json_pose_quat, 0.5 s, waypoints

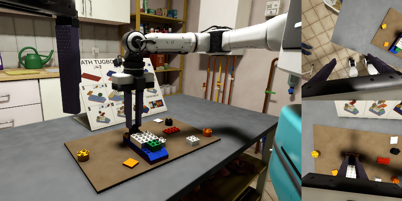R 474 -305 75, 0 0 -100, -59 -81 0, 25. L 429 99 235, 0 0 -100, 0 -100 0, 128. Base. Camera 236 251 318, 30 -92 -26, -95 -32 3
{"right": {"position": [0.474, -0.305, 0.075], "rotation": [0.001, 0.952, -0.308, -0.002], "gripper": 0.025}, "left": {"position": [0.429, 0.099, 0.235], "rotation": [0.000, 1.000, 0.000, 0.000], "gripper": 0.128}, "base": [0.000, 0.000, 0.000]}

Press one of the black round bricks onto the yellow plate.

{"right": {"position": [0.473, -0.304, 0.058], "rotation": [0.001, 0.952, -0.308, 0.000], "gripper": 0.000}, "left": {"position": [0.429, 0.099, 0.234]}}
